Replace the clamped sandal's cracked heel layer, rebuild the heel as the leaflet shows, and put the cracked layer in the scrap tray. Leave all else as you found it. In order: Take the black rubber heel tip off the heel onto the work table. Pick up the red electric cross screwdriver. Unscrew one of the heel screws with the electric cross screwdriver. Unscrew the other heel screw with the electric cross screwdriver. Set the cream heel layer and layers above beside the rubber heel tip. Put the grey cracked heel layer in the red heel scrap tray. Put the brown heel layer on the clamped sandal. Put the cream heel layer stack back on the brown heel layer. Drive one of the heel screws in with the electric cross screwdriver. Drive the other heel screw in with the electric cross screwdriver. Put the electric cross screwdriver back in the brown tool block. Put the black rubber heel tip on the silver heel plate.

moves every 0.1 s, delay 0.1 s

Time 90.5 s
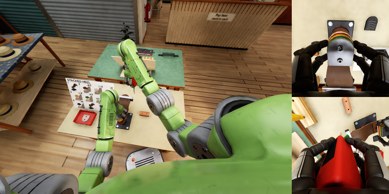C557 R474631366500600500450500413020t519482646i518518645m482517645r482482645e513591303 L449672321500600500401500515051t519533646i518467646m482466646r482533646e448630246

L501500499
hold
hold
L500500499
L499501498500499501500
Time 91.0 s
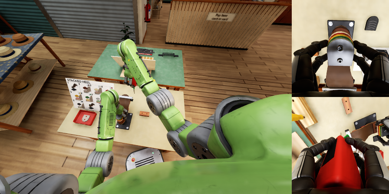C557 R474631366500600500450500413020t519482646i518518645m482517645r482482645e513591303 L449673321500600500401500515051t519533646i518467646m482466646r482533646e448630246

L500502498
L501503499
hold
hold
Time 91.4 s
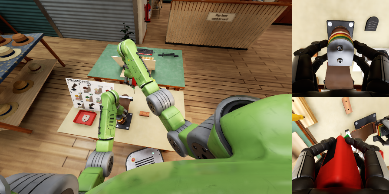C557 R474631366500600500450500413020t519482646i518518645m482517645r482482645e513591303 L449674321500600500401500514051t519533646i518467646m482466646r482533646e448631246

hold
L500500498503500499500
L501502498506500498500
L501503499505500498500
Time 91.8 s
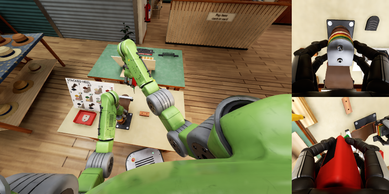C557 R474631366500600500450500413020t519482646i518518645m482517645r482482645e513591303 L449675321501600504401500514051t519533646i518467646m482466646r482533646e447632244

L501503499
L501502499
hold
hold
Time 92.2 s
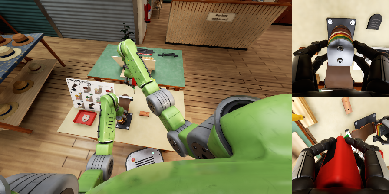C557 R474631366500600500450500413020t519482646i518518645m482517645r482482645e514591304 L449676321502600506401501514051t519533646i518467646m482466646r482533646e448633243

hold
L500501499500500501500
L500503500499500501500
L500504500
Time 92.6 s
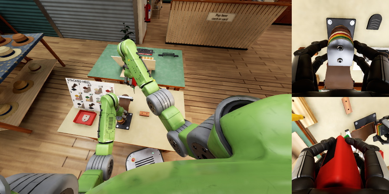C557 R474631366500600500450500413020t519482646i518518645m482517645r482482645e513591304 L449677321501600505401500514051t519533646i518467646m482466646r482533646e448633243

L501504499
hold
hold
hold
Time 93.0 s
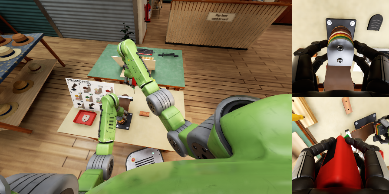C557 R474631366500600500450500413020t519482646i518518645m482517645r482482645e513591303 L449678321501600504401500514051t519533646i518467646m482466646r482533646e448634243

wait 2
L500500500499500501500
L500502500
L501504500499500500500
L501505499
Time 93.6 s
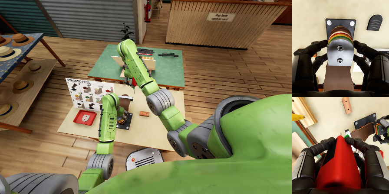C557 R474631366500600500450500413020t519482646i518518645m482517645r482482645e513591304 L449679321500600504401500514051t519533646i518467646m482466646r482533646e448634244

hold
hold
hold
hold
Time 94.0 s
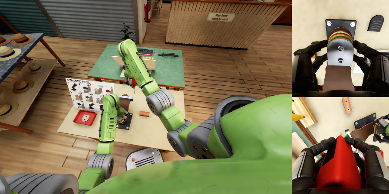C557 R474631366500600500450500413020t519482646i518518645m482517645r482482645e513591303 L449680321501600503401500514051t519533646i518467646m482466646r482533646e448634244

L500499499499500501500t500486497i500520495m500522495r500478494
L500500498497500501500t500488497i500519496m500520495r500480495
L500501498t500488498i500518497m500519496r500481496
L500502499t500489498i500517497m500518496r500482496
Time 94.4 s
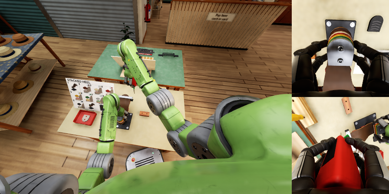C557 R474631366500600500450500413020t519482646i518518645m482517645r482482645e513591303 L449681321500600501401500514051t519533646i518467646m482466646r482533646e448634245

Li500516497m500517496
L500500498t500492499i500512498m500513498r500487498
L501500498t500497499i500504499m500505499r500495499
Lt500501500i500499500m500499500r500501500
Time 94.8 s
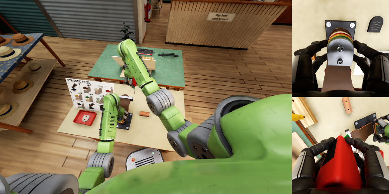C557 R474631366500600500450500413020t519482646i518518645m482517645r482482645e513591303 L449681321500600500401500514051t519534646i518466646m482466646r482534646e448634245

Lt500501500i500499500m500499500r500501500
Lt500502500i500498500m500498500r500501500
Lt500502500i500498500m500498500r500502500
Lt500505500i500494500m500494500r500506500
L500499499t500507500i500492500m500493500r500508500
hold
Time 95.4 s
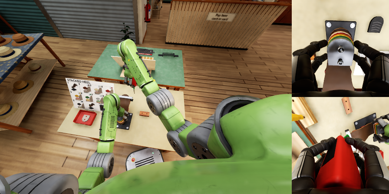C557 R474631366500600500450500413020t519482646i518518645m482517645r482482645e513591303 L449681321500600500401500514059t519538646i518463646m482462646r482537647e448634245

Lt500504500m500496500
hold
hold
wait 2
L500489499
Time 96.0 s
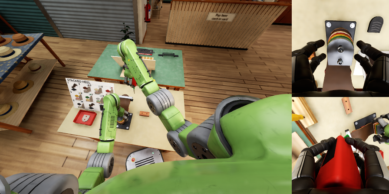C557 R474631366500600500450500413020t519482646i518518645m482517645r482482645e513591303 L449681321500600500401500514071t519544646i518456646m482456646r482544646e448634245

L500477499t500499500i500502500m500502500r500498500
L496465498502504498500i500501500m500501500r500499500
L489458497504509496500
L474462495508518492500
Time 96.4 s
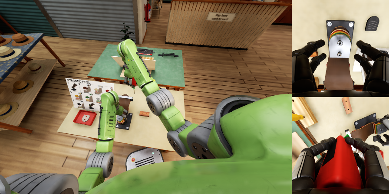C557 R474631366500600500450500413020t519482646i518518645m482517645r482482645e513591303 L447670321502600503402501518070t519543646i518457646m482457646r482543646e447629245

R500498497500501500500 L461470493513527488500
R496498491500507500500 L454475493515531486500
R491499483500514500500e499500490 L453477493516532487500e492495500
R487500472500523500500 L458478494516533487500
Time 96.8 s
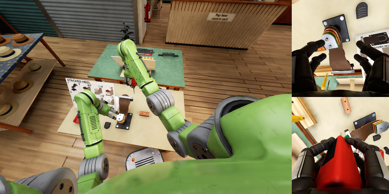C557 R473631365500600500446500416020t519482646i518518645m482517645r482482645e513592303 L434659319520597515414510550070t519543646i518457646m482457646r482543646e443626242

R483500464500530500500t500520491i499467482m499468482r499531485 L468478497516533486500
R481501460500534500500 L491477501516532487500
R480501458500536500500 L512478504515529488500
R480501457500537500500 L520482505512523491500
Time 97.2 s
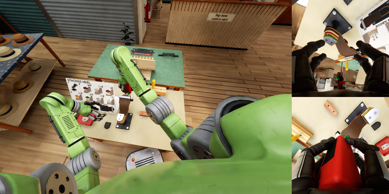C557 R467632351500600500417500444020t520482646i518518645m482517645r482482646e513596294 L422649319549585521450508586070t519543646i518457646m482457646r482543646e436619246

R480500457499537500500 L519487504508516494500
R480501457499537500500 L512493502504508497500
R480501457499537500500
R481500459499535500500
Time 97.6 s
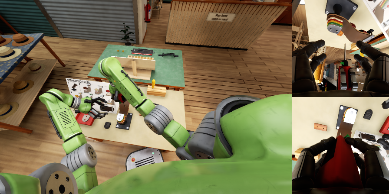C557 R457633333500600501400500497020t520482646i518518645m482517645r482482646e511599285 L429644321562577517473500596070t519543646i518457646m482457646r482543646e434613249

R482500462500533501500
R487500470500526501500
R492500480499517500500 L501499499
R497499490499509500500
